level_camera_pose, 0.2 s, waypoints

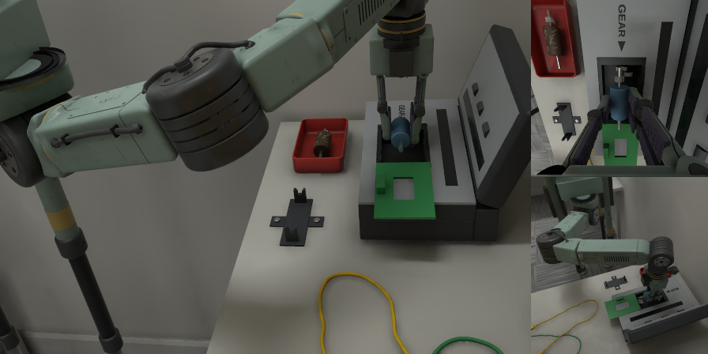R 149 442 793, -1 100 0, 98 1 -18, 26. Camera 544, -7 54 84, 99 12 0
R537611448499600500598501482026

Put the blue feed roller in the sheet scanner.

R538611449500600500598500482000
